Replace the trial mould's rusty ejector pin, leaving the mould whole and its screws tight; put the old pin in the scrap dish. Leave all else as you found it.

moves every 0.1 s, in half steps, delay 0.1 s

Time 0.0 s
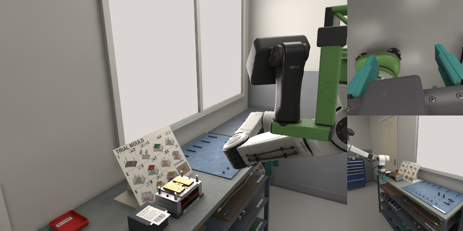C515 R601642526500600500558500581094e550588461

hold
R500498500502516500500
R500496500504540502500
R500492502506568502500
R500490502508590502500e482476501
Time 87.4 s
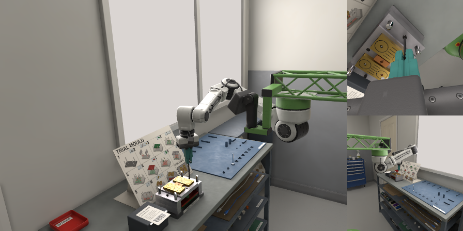C515 R509634542500600500596500528004e569560602

Re499510504
hold
hold
R500502500500492500500
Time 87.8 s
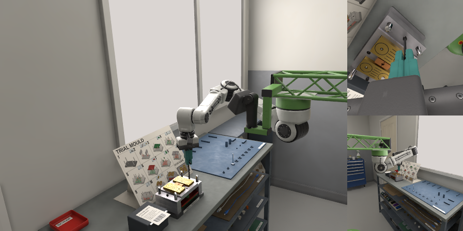C515 R509635542500600501597500526004e568562603

R500502500500450500500
R500500500500406500500e496530513
R500500500500384500500
R500502500500378500500e497530511
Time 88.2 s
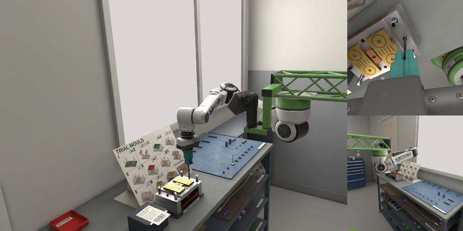C515 R509635542500600501576500565004e568566604

R500500500500378500500
R500500500500378500500
R500500500500378500500e496530507
R500500500500378500500
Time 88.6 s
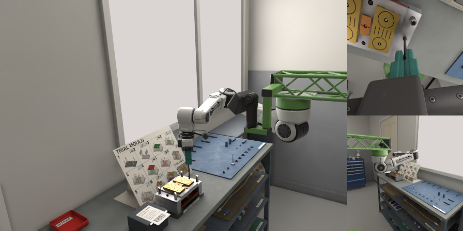C515 R509635543500600500497500600004e567573606

R500500500500380500500
R499500499500380500500e494528503
R499500499500378500500
R499500499500378500500e496520502
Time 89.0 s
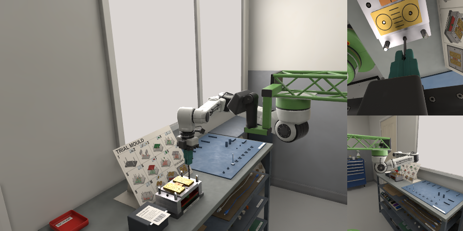C515 R509635543500600500421500561004e566579608

R500500500500380500500
R500500500500380500500
R501500499500378500500e497526503
R501502499500378500500
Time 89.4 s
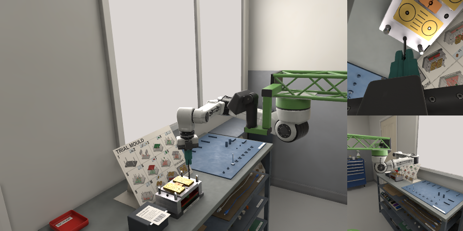C515 R509635543500600500403500478004e565584608

R500502500500378500500e496518499
R500502500499380499500
R500500500499380499500
R501500499500378500500e499520501
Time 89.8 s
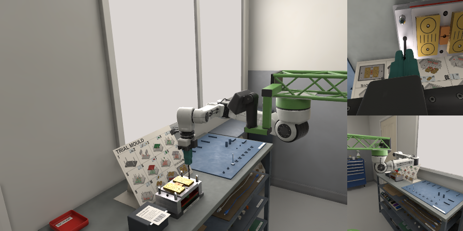C515 R509635543500600500455500410004e564588608

R501502499500378500500
R501502499500378500500e499512499
R500502500499380499500
R500502500499388499500
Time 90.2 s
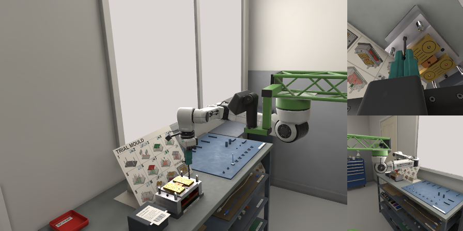C515 R509635542500600500542500409004e563592607

R500502500500428500500
R501502499500472500500
hold
hold
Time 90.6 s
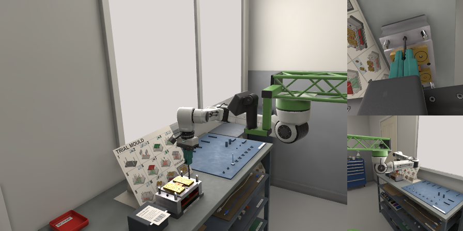C515 R509635542500600500576500435004e563595607

R500494500e503488503
R500486500500508500500e506464503
R500484500500550500500e509450503
R501490499500594500500e509460503
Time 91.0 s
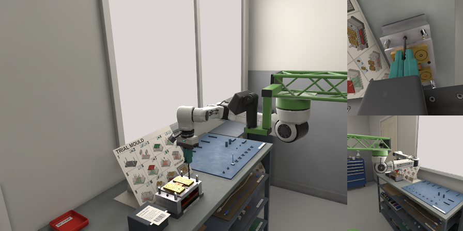C515 R509634542500600500572500430004e563591607

R500494500500616500500e507468501
R500498500500620500500
R500500500500622500500e507476501
R500498500500622500500
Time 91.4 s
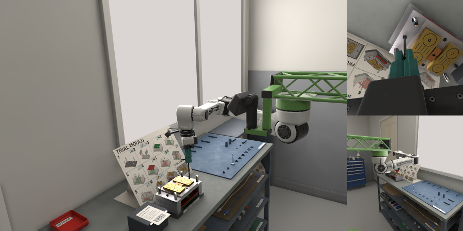C515 R509633542501600500497500400004e564584607

R500498500500620500500e507468498
R500500500500620500500
R501498501501620501500
R500500500500618500500
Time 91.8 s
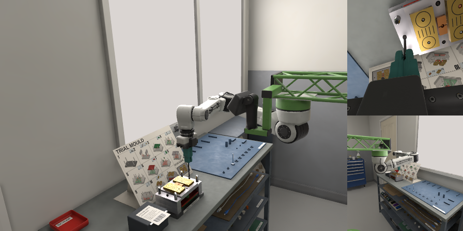C515 R509633542501600500421500439004e566579607

R500498500500618500500
R500500500500618500500
R503498500500620500500e507470496
R501498499500620500500
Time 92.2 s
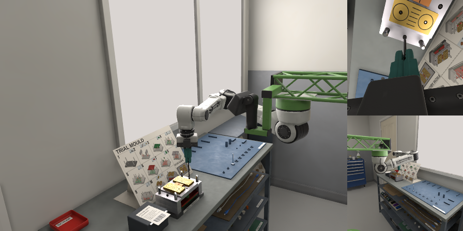C515 R509633543500600500402500521004e566575607

R500498500500622500500e508462491
R500500500500622500500
R500498500500620500500e510462490
R501500499500620500500
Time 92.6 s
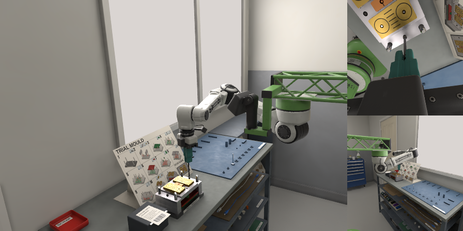C515 R509633543500600500454500589004e568567605

R500498500500622500500e508460486
R500500500499620501500
R500498500499616501500
R501500499500614500500e499504501
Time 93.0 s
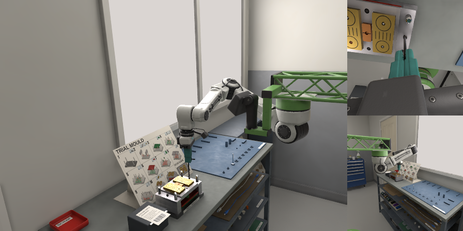C515 R509633543500600500539500592004e569559602

R500500500500612500500
R500502500500610500500
R501504499500586500500e499500499
R500512500500542500500e493526510
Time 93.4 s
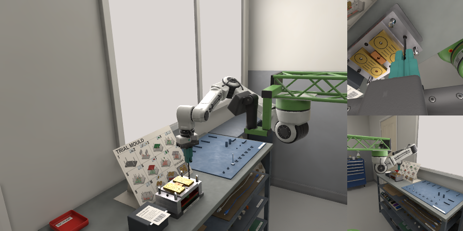C515 R509633542500600500593500536004e570558601

R501514501500512500500e493526510
R501508501
hold
hold
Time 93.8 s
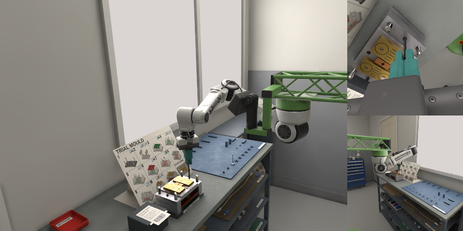C515 R509635543500600500597500526004e569561603

R500500500500454500500e492548517
R500500500500406500500
R500502500500384500500
R500502500500382500500e495534509
